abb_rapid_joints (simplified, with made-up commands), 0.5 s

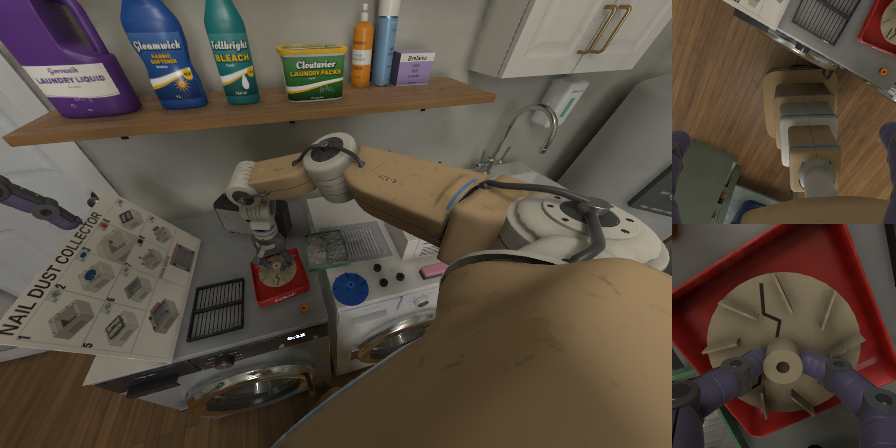R joints 85 9 -112 48 -69 11 96, 487 -214 75, 0 1 -100, 81 59 0, 18, tips 0 -18 146, 0 17 146. L joints 156 -10 -146 73 -33 80 -88, 398 96 486, 0 0 -100, 0 -100 0, 126, tips 0 75 146, 0 -74 147. Torso joints 622. Base. Head -45 44. Camera 75 -59 645, 51 -51 -70, -71 -71 0
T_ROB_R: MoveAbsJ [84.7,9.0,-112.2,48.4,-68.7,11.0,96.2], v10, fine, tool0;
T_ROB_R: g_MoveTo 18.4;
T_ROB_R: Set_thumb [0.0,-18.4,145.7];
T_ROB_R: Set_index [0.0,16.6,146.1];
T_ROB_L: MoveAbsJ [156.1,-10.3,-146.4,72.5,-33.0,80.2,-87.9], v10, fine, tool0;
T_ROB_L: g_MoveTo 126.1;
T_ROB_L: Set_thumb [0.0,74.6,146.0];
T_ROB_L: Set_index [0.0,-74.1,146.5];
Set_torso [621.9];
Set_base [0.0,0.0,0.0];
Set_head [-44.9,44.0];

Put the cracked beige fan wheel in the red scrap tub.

T_ROB_R: MoveAbsJ [80.7,6.3,-114.3,41.7,-65.4,12.2,93.7], v80, fine, tool0;
T_ROB_R: g_MoveTo 3.4;
T_ROB_R: Set_thumb [0.0,-5.7,140.9];
T_ROB_R: Set_index [0.0,-1.6,138.7];
Set_base [-0.1,-0.1,0.0];
